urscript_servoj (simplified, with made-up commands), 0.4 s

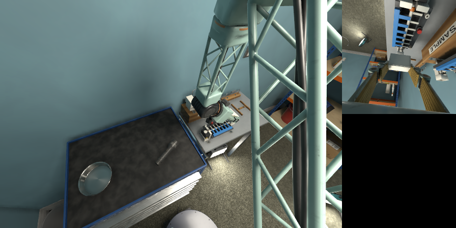R joints -45 42 133 -110 49 -5, 660 296 194, 72 -28 -64, 37 93 0, 74. Torso joints 246. Camera 38 259 819, 48 40 -78, 64 -77 0
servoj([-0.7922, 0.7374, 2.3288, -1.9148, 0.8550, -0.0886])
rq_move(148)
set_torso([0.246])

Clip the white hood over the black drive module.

servoj([-1.0006, 0.7282, 2.3534, -1.6700, 0.8627, -0.0861])
rq_move(173)
